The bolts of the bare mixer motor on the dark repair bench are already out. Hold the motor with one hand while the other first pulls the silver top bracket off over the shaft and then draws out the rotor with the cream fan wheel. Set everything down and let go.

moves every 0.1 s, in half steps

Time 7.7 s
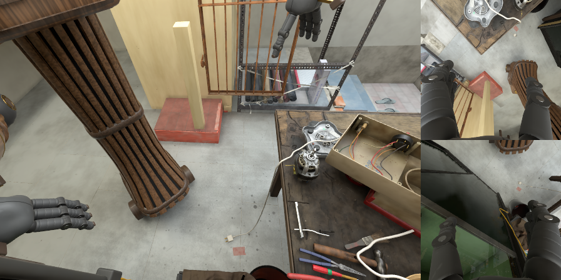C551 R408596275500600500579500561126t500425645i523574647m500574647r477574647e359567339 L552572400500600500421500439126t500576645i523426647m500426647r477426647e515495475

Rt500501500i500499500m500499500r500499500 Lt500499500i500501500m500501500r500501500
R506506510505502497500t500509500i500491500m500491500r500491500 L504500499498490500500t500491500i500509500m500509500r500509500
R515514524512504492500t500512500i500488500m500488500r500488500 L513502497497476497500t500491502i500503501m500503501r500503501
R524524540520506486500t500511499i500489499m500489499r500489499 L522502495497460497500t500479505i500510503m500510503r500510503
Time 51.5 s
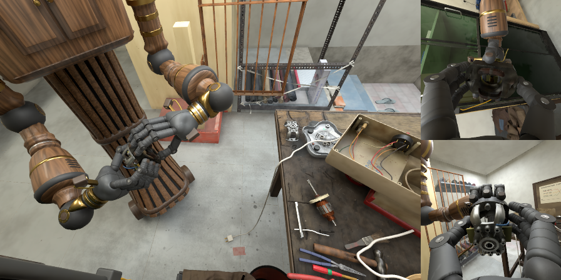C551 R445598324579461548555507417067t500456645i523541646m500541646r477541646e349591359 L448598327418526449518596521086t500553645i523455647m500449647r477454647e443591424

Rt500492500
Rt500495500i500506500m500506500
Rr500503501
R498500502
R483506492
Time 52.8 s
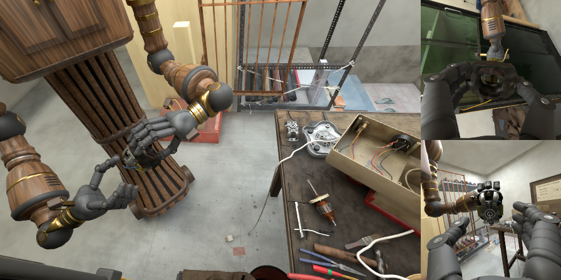C551 R430605315579461548555508417080t500450645i523548647m500548646r477548647e339591350 L448598327418526449518596521086t500554645i523456647m500449647r477454647e443591424

hold
hold
L519500496504498491500
L543504491508494481500
L566508488512490474500
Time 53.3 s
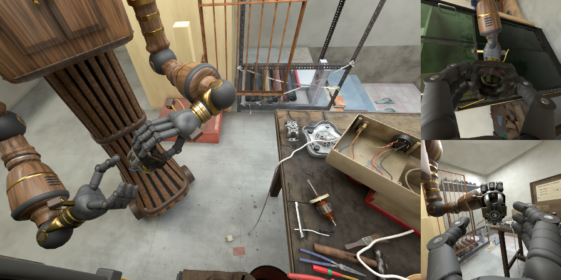C551 R430605315579461548555508417080t500450645i523548647m500548646r477548647e339591350 L452599326421533448524594524086t500554645i523456647m500449647r477454647e447591423

L583512488515486469500
L594514490518484467500
L600514493520482467500
L603516498520480467500
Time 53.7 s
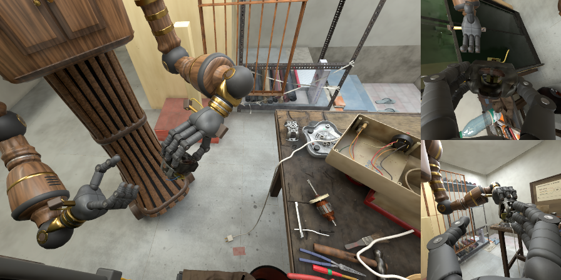C551 R430605315579461548555508417080t500450645i523548647m500548646r477548647e339591350 L472603323438558446542582540086t500554645i523456647m500449647r477454647e459590422

L604518501521478470500
L605520507521478472500
L606520511520478474500
L605520515522478476500
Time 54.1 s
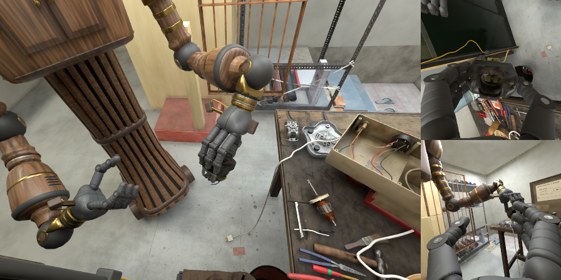C551 R430605315579461548555508417080t500450645i523548647m500548646r477548647e339591350 L496609324462577449549564559086t500554645i523456647m500449647r477454647e470587421

L605522517523476480500
L604522521522476482500
L603524525522476482500
L602524529522474484500
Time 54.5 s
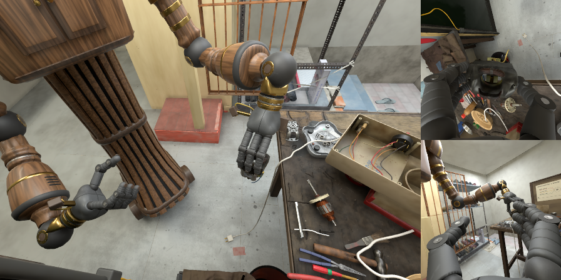C551 R430605315579461548555508417080t500450645i523548647m500548646r477548647e339591350 L520615328481589458545545577086t500554645i523456647m500449647r477454647e480583419

L600524530523474487500
L601526533525474489500
L599526534525472491500
L594528537524472495500
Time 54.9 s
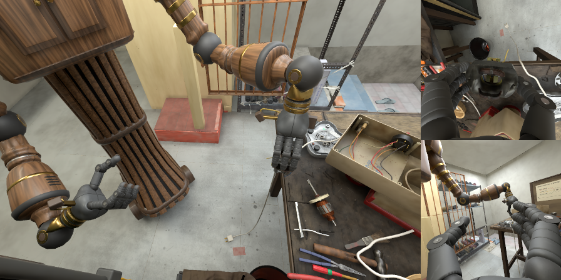C551 R430605315579461548555508417080t500450645i523548647m500548646r477548647e339591350 L543622335496596473530527591086t500553645i523455647m500449647r477454647e489578414

L586530536523474497500
L571534530519480498500
L555540520515484499500
L534542512508490500500
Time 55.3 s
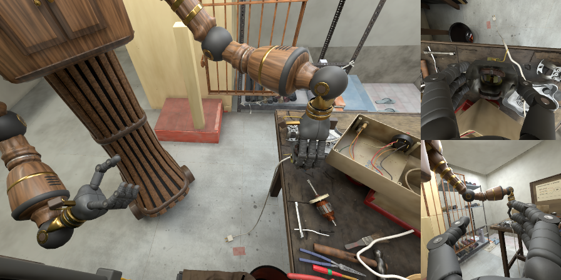C551 R430605315579462548555508417080t500450645i523548647m500548646r477548647e339591350 L559631342499599487515513598086t500553645i523455647m500449647r477454647e496572407

L518540504504496499500
L508534502
L502524500
L498514500
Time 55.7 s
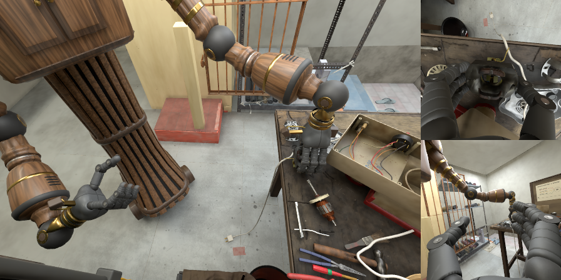C551 R430605315579462548555508417080t500450645i523548647m500548646r477548647e339591350 L562640342500599489513511599086t500553645i523455647m500449647r477454647e497570403

L498506500
L498504502
R500500500
R500500500
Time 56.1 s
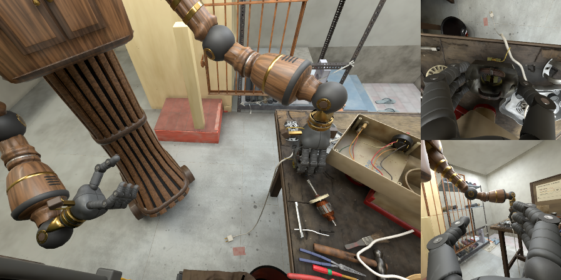C551 R430605315579461548555508417080t500450645i523548647m500548646r477548647e339591350 L562640342500599489513511599086t500553645i523455647m500449646r477454647e497570403

hold
Lt500463495i500516499m500521499r500518499
Lt500487500i500505500m500507500r500506500
Lt500501500i500499500m500499500r500499500
Lt500502500i500498500m500498500r500498500
Lt500503500i500497500m500497500r500497500
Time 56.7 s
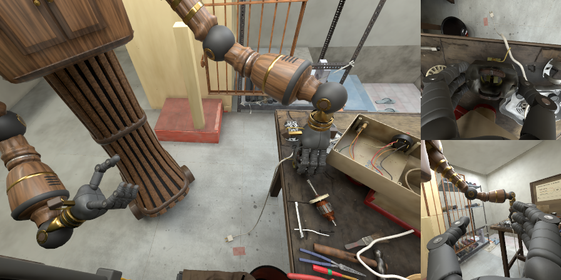C551 R430605315579461548555508417080t500450645i523548647m500548646r477548647e339591350 L562641342500599489513511599091t500556645i523453647m500447646r477452647e497570403

Lt500503500i500496500m500496500r500496500
Lt500510500i500486500m500489500r500487500
Lt500507500m500492500r500489500
Lt500504500m500497500
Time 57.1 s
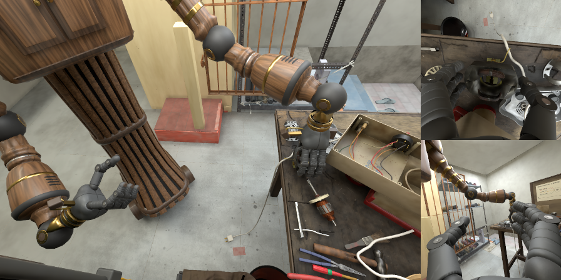C551 R430605315579461548555508417080t500450645i523548647m500548646r477548647e339591350 L562641342500599489513511599107t500563645i523442647m500438647r477441647e497570403

hold
hold
L500500500
L500498500
L498484502
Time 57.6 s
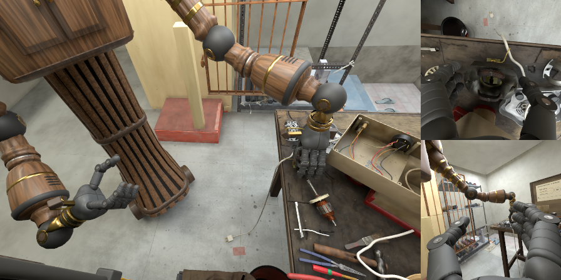C551 R430605315579461548555508417080t500450645i523548647m500548646r477548647e339591350 L562641342500599489513511599106t500563645i523439647m500439647r477439647e497570403

L497466503
L493446505
L487432503t500499500
L481424502
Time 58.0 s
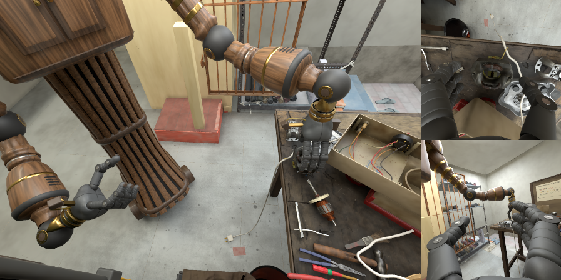C551 R430605315579461548555508417080t500450645i523548647m500548646r477548647e339591350 L561630343500599489513511598106t500563645i523439647m500439647r477439647e497571407

L479422502
L479434502
L482450500
L492472500
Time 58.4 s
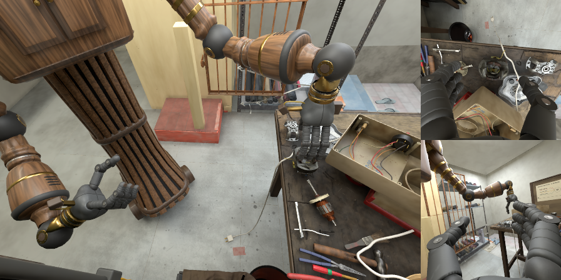C551 R430605315579461548555508417080t500450645i523548647m500548646r477548647e339591350 L556616343500599489513511599105t500562645i523439647m500439647r477439647e497572410

L498490500
hold
L500500500
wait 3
L502500500
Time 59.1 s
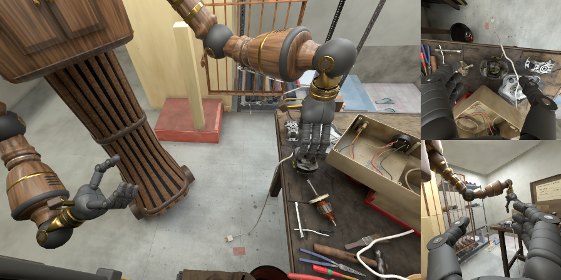C551 R430605315579461548555508417080t500450645i523548647m500548646r477548647e339591350 L556615343500599489513511599105t500562645i523439647m500439647r477439647e497572410

hold
hold
hold
hold
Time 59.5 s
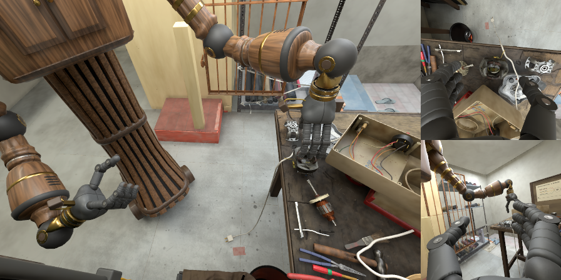C551 R430605315579461548555508417080t500450645i523548647m500548646r477548647e339591350 L556615343500599489513511599105t500562645i523439647m500439647r477439647e497571410

hold
hold
hold
hold
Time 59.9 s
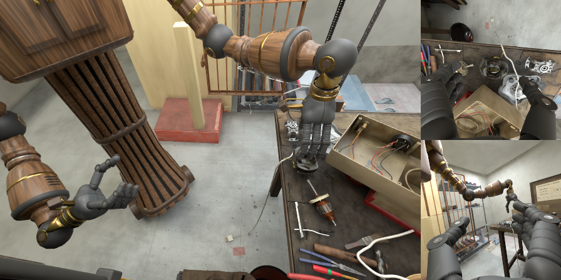C551 R430605315579461548555508417080t500450645i523548647m500548646r477548647e339591350 L556615343500599489513511599105t500562645i523439647m500439647r477439647e497571410

done
